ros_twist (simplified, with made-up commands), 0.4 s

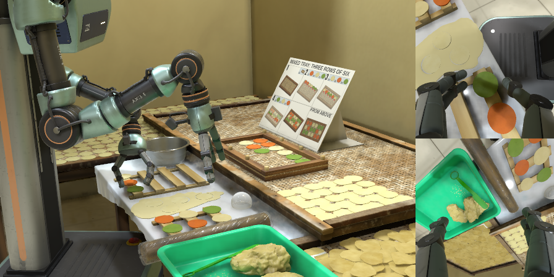R 452 -260 229, 20 0 -98, 0 100 0, 126, tips 0 -75 146, 12 74 147, -12 74 147. L 157 138 46, 10 -49 -86, -99 -1 -11, 62, tips 0 40 145, 12 -39 147, -12 -39 147. Base. Camera 599 -1537 653, -12 96 -27, 99 11 -5

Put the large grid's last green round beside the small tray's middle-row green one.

right_twist: {linear: {x: 0.000, y: 0.000, z: 0.000}, angular: {x: 0.00, y: 0.00, z: 0.00}}
right_gripper: {position: 0.126}
right_thumb: {thumb_x: 0.000, thumb_y: 0.000, thumb_z: 0.000}
right_index: {index_x: 0.000, index_y: 0.000, index_z: 0.000}
right_middle: {middle_x: 0.000, middle_y: 0.000, middle_z: 0.000}
left_twist: {linear: {x: 0.000, y: -0.001, z: -0.014}, angular: {x: 0.00, y: 0.00, z: 0.00}}
left_gripper: {position: 0.060}
left_thumb: {thumb_x: 0.000, thumb_y: -0.010, thumb_z: 0.000}
left_index: {index_x: 0.000, index_y: 0.009, index_z: -0.001}
left_middle: {middle_x: 0.000, middle_y: 0.011, middle_z: 0.000}
cmd_vel: {linear: {x: 0.000, y: 0.000}, angular: {z: 0.000}}
